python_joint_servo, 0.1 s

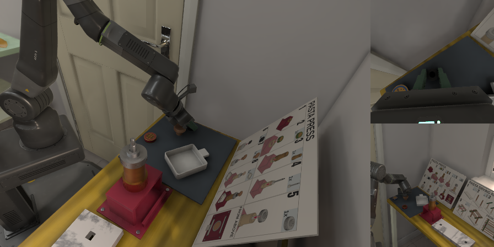R joints 43 34 85 42 34 -65, 515 -371 25, 64 -8 -76, -13 -99 0, 29. Torso joints 266. Base. Camera 88 -800 515, 53 57 -63, 79 -61 11
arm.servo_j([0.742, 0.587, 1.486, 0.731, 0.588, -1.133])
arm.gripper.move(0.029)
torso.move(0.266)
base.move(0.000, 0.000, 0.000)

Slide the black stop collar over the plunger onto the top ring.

arm.servo_j([0.739, 0.575, 1.483, 0.714, 0.599, -1.110])
arm.gripper.move(0.000)
